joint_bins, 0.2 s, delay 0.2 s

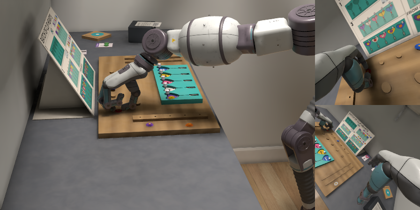R joints 26 143 -35 123 -22 7 153, 537 -546 283, 0 0 -100, 100 0 0, 119, tips 21 -14 152, 30 130 154, 6 130 155. L joints 101 19 -89 68 47 -51 51, 946 -23 21, 6 -1 -100, -98 21 -6, 6, tips 24 -37 133, 27 -74 136, 9 -53 89. Torso joints 441. Camera 1542 1374 696, -43 -81 -40, -88 47 0

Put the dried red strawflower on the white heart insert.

128 128 128 128 128 128 128 255 128 128 128 128 128 128 128 128 128 128 128 128 129 128 128 128 0 128 128 128 128 128 128 128 128 127 128
